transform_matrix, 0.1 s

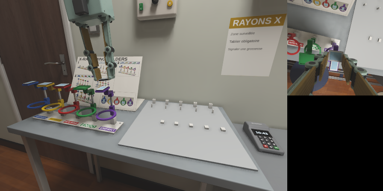R 529 -124 219, 0 -11 -99, 10 -99 11, 39. Camera 135 -400 284, 90 30 -31, 31 -95 -1
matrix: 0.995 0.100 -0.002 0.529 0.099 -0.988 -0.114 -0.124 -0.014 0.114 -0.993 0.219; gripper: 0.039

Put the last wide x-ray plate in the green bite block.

matrix: 0.994 0.104 -0.016 0.517 0.102 -0.990 -0.099 -0.082 -0.026 0.097 -0.995 0.216; gripper: 0.030
